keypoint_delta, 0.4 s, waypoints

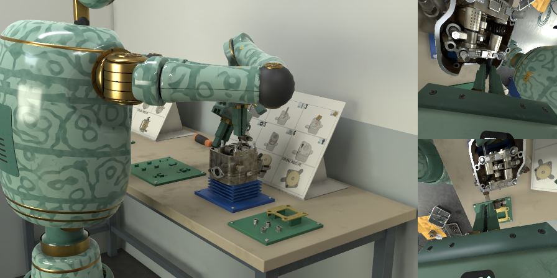R 82 388 1536, 0 100 1, 81 0 58, 4. L 31 456 1648, -40 86 -30, -69 -51 -52, 9. Base. Camera 606, 0 26 97, 100 -1 0

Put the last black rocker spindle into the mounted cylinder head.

R500500500496500498503500503 L502500497508504503496495494 B500500500
